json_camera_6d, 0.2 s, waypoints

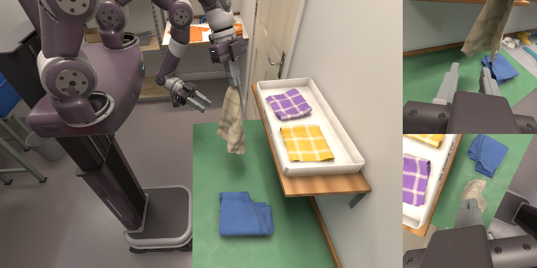R 103 -164 688, 28 84 46, -82 46 -34, 2. L 15 -116 918, 79 58 -21, -58 60 -55, 36. Base. Camera 1653, -7 -68 -73
{"right": {"position": [0.103, -0.164, 0.688], "rotation": [0.492, 0.281, -0.824, -0.823, 0.458, -0.336], "gripper": 0.002}, "left": {"position": [0.015, -0.116, 0.918], "rotation": [0.193, -0.558, -0.807, -0.581, 0.598, -0.552], "gripper": 0.036}, "base": [0.000, 0.000, 0.000]}

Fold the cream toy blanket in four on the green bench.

{"right": {"position": [0.105, -0.160, 0.684], "rotation": [0.431, 0.311, -0.847, -0.865, 0.410, -0.290], "gripper": 0.001}, "left": {"position": [0.021, -0.078, 0.903], "rotation": [0.180, -0.639, -0.748, -0.609, 0.525, -0.595], "gripper": 0.036}, "base": [0.000, 0.000, 0.000]}
